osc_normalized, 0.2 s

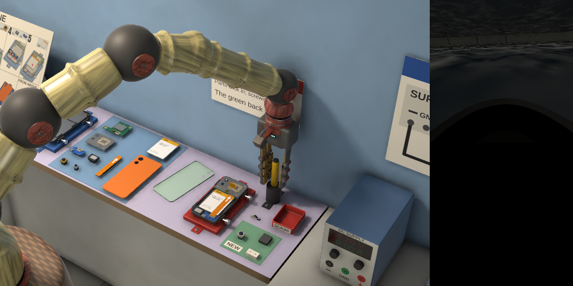R 721 -257 78, 0 0 -100, 9 -100 0, 34. Camera -438 -1000 1280, 61 49 -62, 63 -78 0

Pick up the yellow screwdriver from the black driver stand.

[-0.002, 0.003, 0.001, 0.002, 0.004, 0.000, 1.00]
